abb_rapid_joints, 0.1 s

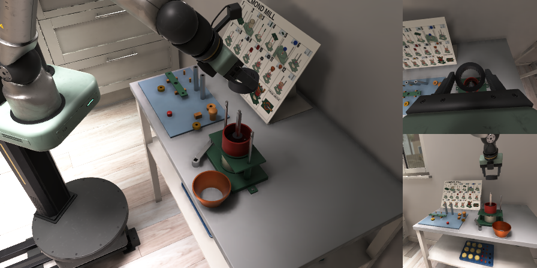R joints 3 22 -3 91 48 48 102, 668 64 334, 48 49 -73, 72 -70 0, 72. Torso joints 492. Camera 821 -591 806, -26 66 -71, 93 36 -1
MoveAbsJ [2.5,22.0,-3.2,90.8,48.0,47.6,101.5], vmax, fine, tool0;
g_MoveTo 71.8;
Set_torso [491.6];

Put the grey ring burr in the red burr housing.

MoveAbsJ [4.2,24.7,-1.1,95.7,52.6,42.8,93.7], vmax, fine, tool0;
g_MoveTo 61.7;
